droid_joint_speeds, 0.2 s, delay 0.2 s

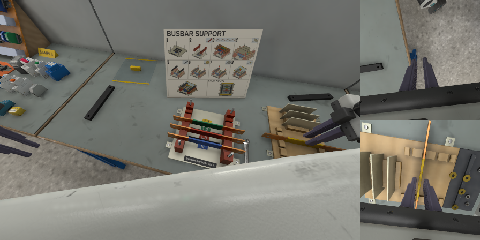R joints 83 111 -91 121 88 -81 -58, 253 -505 52, 0 0 -100, -92 38 0, 19. L joints 127 92 -114 128 -83 100 -76, 310 390 141, 0 0 -100, -92 39 0, 16. Torso joints 328. Base. Camera 138 -10 474, 52 -7 -85, -14 -99 0

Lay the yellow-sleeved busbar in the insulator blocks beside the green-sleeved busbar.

[-0.07, -0.03, -0.12, -0.02, -0.07, 0.17, 0.07, 0.85, 0.00, 0.00, 0.00, 0.00, 0.00, 0.00, 0.00, 0.88, 0.000, 0.000, 0.000, 0.00]
